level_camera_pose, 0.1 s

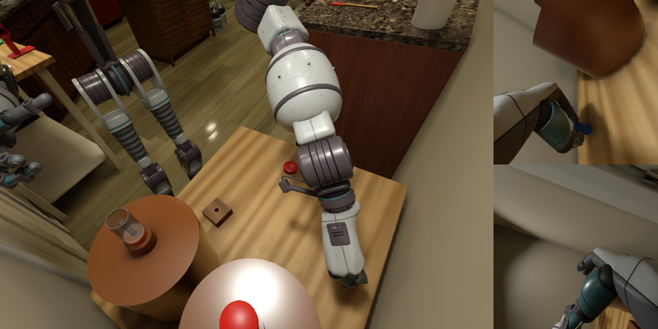R -402 254 317, 97 -21 13, 16 15 -98, 119, tips 21 -14 152, 30 130 154, 6 130 155. L 166 573 163, 44 90 -6, 12 0 99, 10, tips 21 -35 153, 23 -77 155, 9 -55 80. Base. Camera 628, -9 77 63, 99 11 0
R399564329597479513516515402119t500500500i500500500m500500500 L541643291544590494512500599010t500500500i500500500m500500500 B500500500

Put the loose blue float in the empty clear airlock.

L541640291544590495512500599000t501488498i501512497m500499498
